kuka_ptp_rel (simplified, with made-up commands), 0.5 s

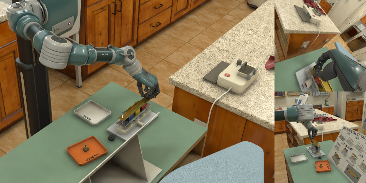R joints 96 24 -113 103 55 -46 65, 539 71 962, -1 1 -100, 84 55 0, 18, tips 15 30 124, 24 62 125, 6 63 125, -10 43 56, -22 42 50. Torso joints 752. Base. Camera 1312 -1154 2045, -45 67 -59, 81 59 5

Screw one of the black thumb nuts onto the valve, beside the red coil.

PTP_REL {A1 -5.17, A2 -15.50, A3 6.08, A4 -10.60, A5 4.15, A6 -42.01, A7 50.96}
GRIP(3.1)
SET_thumb({thumb_x 0.0, thumb_y -1.0, thumb_z 0.8})
SET_index({index_x -0.3, index_y -1.6, index_z -0.4})
SET_torso({t1 2.5})
